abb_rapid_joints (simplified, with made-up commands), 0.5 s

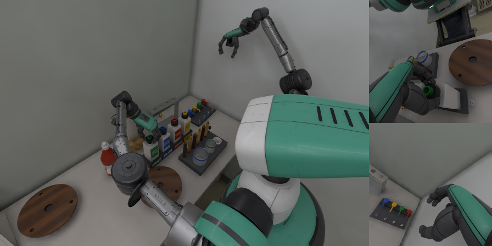R joints 149 66 -102 66 95 -92 0, 517 -492 460, 0 0 -100, 100 -1 0, 53, tips 15 13 124, 24 80 126, 7 81 125, -10 40 66, -22 39 59. L joints 102 10 -87 45 125 -108 -107, 538 41 186, -1 0 -100, 85 53 -1, 31, tips 16 -24 124, 24 -67 125, 5 -71 125, -10 -42 56, -22 -41 51. Torso joints 208. Base. Camera 97 348 800, 45 -57 -69, -74 -67 7
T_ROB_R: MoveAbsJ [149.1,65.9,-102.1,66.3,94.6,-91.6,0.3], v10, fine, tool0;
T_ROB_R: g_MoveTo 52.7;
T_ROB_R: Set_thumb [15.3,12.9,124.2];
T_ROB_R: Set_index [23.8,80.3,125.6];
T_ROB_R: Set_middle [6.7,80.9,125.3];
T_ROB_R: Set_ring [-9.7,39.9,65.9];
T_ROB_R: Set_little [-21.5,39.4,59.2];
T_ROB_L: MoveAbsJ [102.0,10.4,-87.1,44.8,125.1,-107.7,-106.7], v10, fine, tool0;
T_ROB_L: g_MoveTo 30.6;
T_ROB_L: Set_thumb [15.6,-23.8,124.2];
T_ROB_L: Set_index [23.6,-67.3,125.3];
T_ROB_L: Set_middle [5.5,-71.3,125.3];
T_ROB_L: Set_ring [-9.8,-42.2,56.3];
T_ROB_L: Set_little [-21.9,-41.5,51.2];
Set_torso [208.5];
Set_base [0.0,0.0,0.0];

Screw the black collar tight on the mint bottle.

T_ROB_R: MoveAbsJ [149.0,65.9,-102.1,66.2,94.6,-91.5,0.3], v10, fine, tool0;
T_ROB_R: g_MoveTo 52.6;
T_ROB_R: Set_thumb [15.3,13.0,124.2];
T_ROB_R: Set_index [24.2,80.2,124.9];
T_ROB_R: Set_middle [6.5,81.6,125.4];
T_ROB_R: Set_little [-21.3,39.4,59.0];
T_ROB_L: MoveAbsJ [109.0,-1.2,-109.7,30.8,137.9,-115.3,-132.4], v200, fine, tool0;
T_ROB_L: g_MoveTo 16.1;
T_ROB_L: Set_thumb [15.0,-38.3,121.3];
T_ROB_L: Set_index [22.7,-60.8,123.5];
T_ROB_L: Set_middle [5.6,-63.3,123.1];
T_ROB_L: Set_ring [-9.9,-42.4,56.0];
T_ROB_L: Set_little [-21.6,-41.5,51.2];
